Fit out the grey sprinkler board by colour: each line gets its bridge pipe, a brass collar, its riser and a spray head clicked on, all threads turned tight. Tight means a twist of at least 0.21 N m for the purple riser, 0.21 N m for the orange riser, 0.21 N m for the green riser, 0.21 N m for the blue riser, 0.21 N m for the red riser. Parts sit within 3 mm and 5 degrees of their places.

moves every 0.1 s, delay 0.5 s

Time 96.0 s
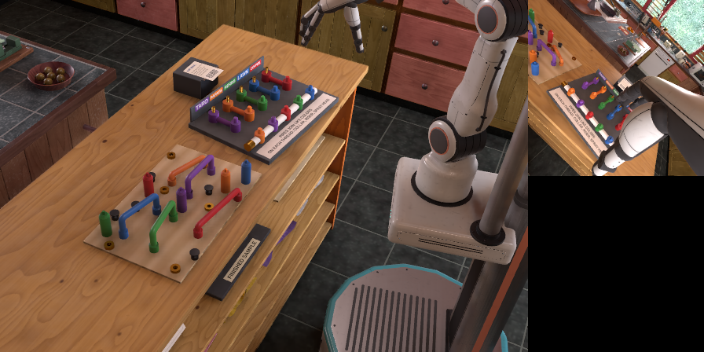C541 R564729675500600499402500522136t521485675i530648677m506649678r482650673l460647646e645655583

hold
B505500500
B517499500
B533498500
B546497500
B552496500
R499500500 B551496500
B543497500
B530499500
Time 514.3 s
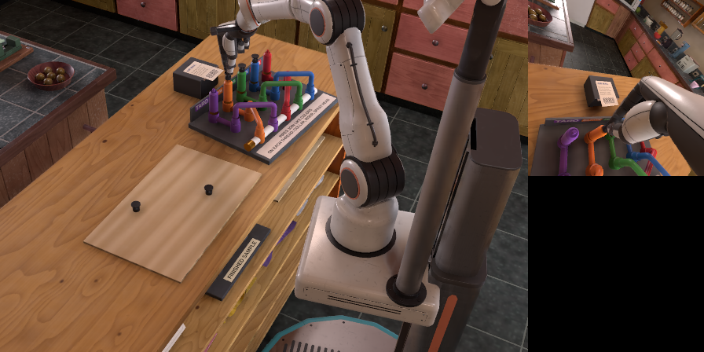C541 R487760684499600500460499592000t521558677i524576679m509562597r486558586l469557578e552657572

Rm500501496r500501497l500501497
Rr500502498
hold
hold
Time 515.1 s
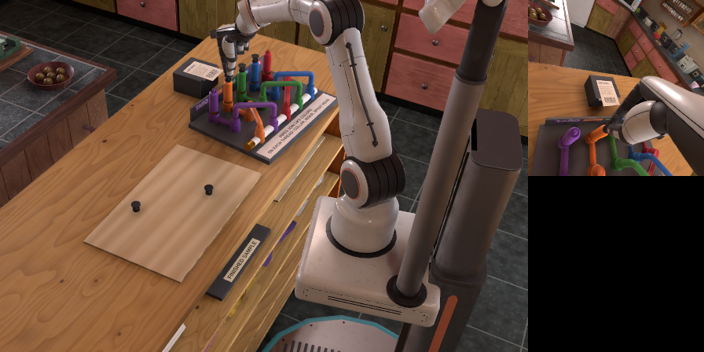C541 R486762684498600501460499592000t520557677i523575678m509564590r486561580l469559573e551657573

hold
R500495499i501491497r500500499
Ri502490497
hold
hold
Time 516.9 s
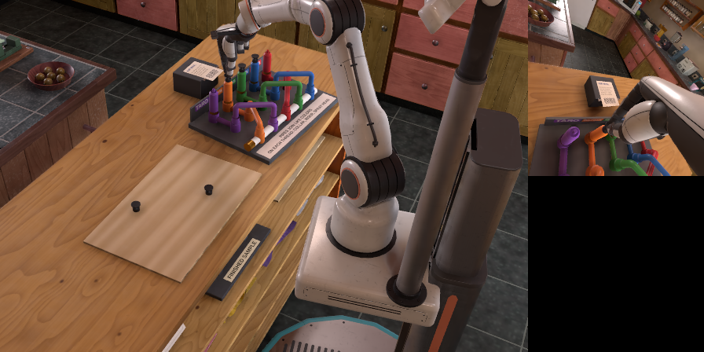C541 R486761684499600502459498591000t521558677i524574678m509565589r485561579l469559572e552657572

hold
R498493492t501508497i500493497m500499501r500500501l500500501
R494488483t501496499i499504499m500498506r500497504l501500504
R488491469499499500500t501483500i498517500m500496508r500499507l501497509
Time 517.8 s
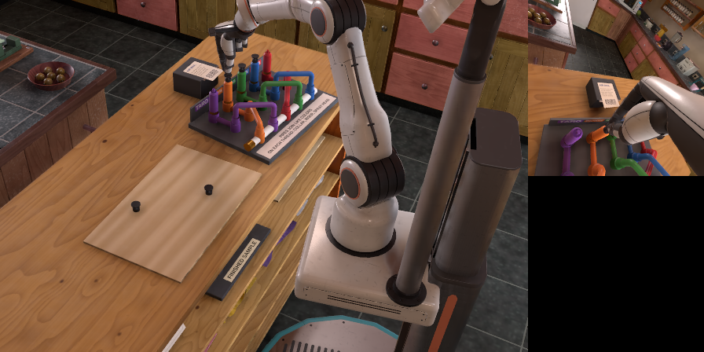C541 R484757679499600502459498591000t521557676i523576678m509563593r486559582l469559574e552654567

R481512452m500500501
R481512452498499499500r500499502
R481511452
R481512452r500499502
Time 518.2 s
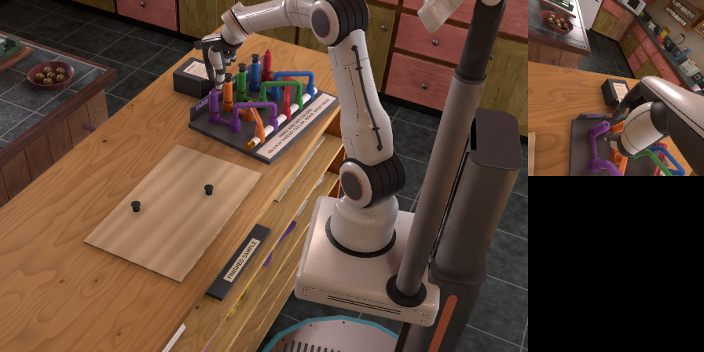C541 R475760659499600501458499591020t521537676i522596678m509562604r486559589l469556584e551649557

R481513452
R482512453499499500500
R482512453498499500500
R481512452498499500500
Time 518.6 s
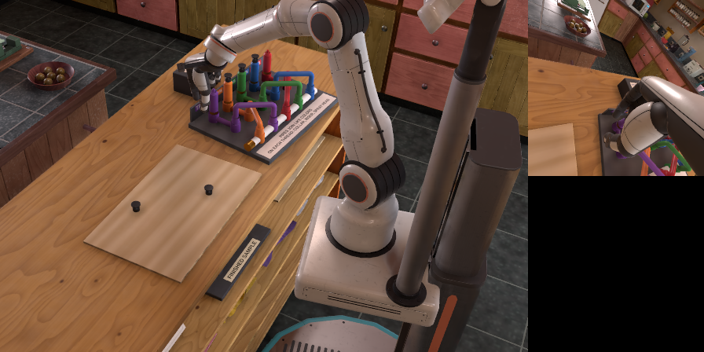C541 R466766639500600500457500590021t521537676i522596678m509562605r486558593l470555584e549647550

R481512452
R482512452
R482512453498499500500
R482512453
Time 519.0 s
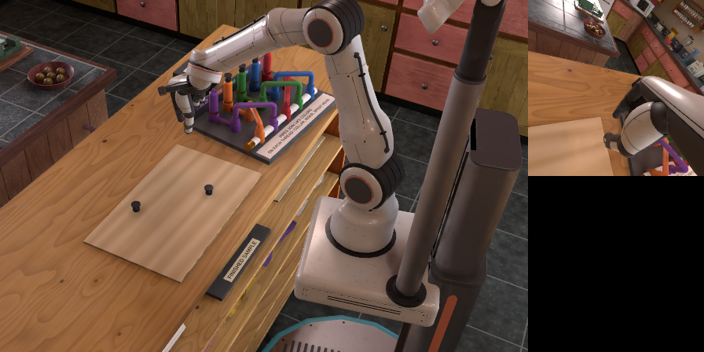C541 R458771621501600500456500590021t521537676i522596678m509562605r486557594l470555584e547647546

R481512453
R481512452499499500500
R482513454499499499500
R484513457
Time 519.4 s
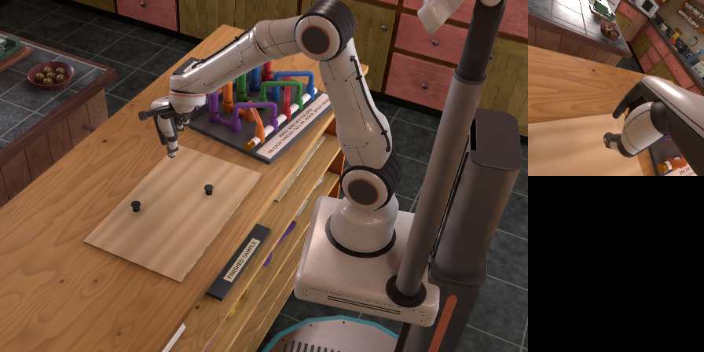C541 R448777598501600499456501590021t521537676i522596678m509562605r486557594l470555584e541648540

R487511466498499500500
R492508477
R497504489
hold
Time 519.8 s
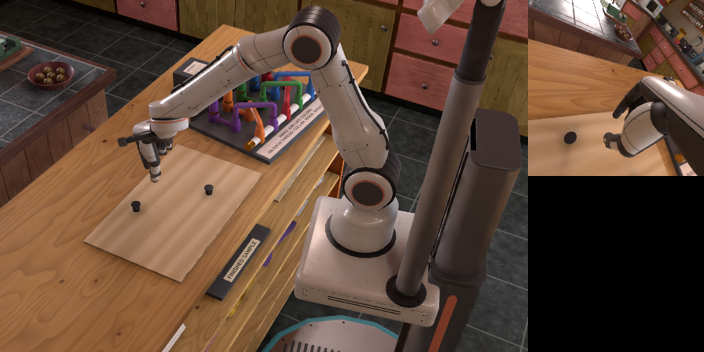C541 R438782577501600498455502589021t521537676i522596678m509562605r486557594l470555584e533651534

hold
hold
hold
R501499501
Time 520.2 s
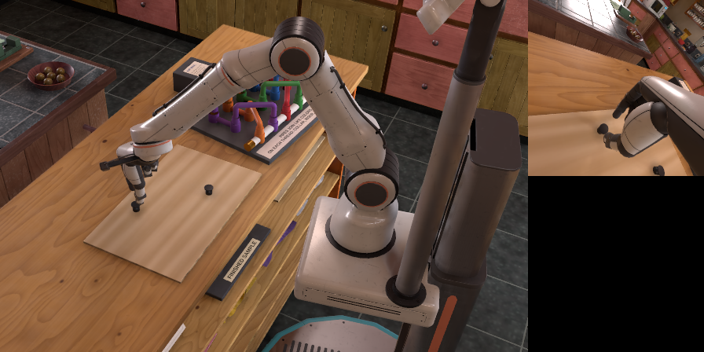C541 R433787564502600497454504589021t521537676i522596678m509562605r486557594l470555584e529654531

R501499502
R501499503
hold
hold
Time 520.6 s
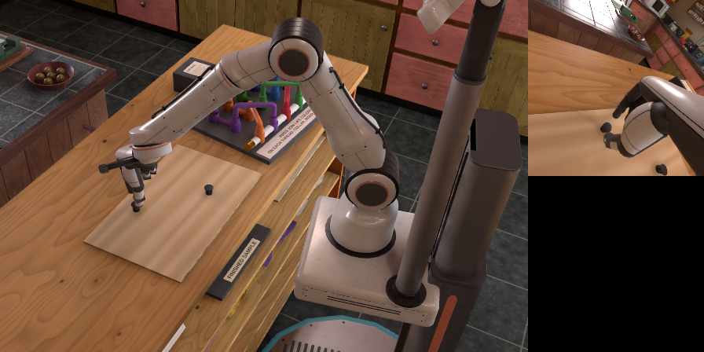C541 R433787564502600496454504589021t521537676i522596678m509562605r486557594l470555584e529654531

hold
R501508499
R501517499
R501521499500499500500
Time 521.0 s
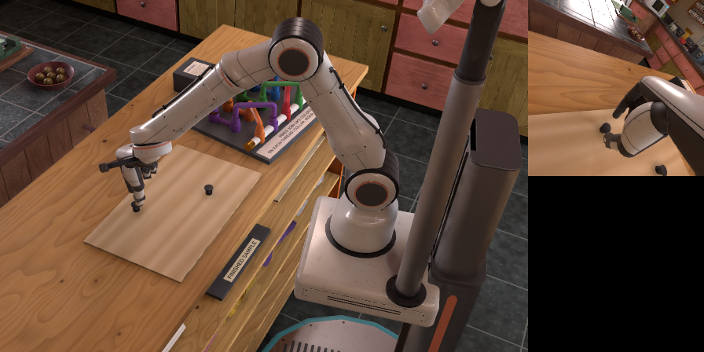C541 R433787565502600496454504589021t521537676i522596678m509562605r486557594l470555584e529654531

R501517500
R501509500
hold
hold
hold
